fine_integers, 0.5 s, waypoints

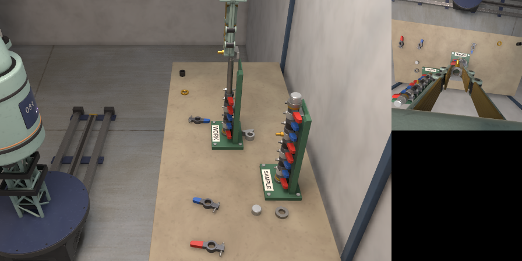R 869 -27 406, -1 -1 -100, 1 100 -1, 35. Base. Camera 777 -1170 977, -1 78 -63, 100 1 -1
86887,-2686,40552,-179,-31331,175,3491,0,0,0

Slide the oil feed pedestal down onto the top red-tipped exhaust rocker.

87752,-101,40304,-35,-31418,19,2654,5,-8,0
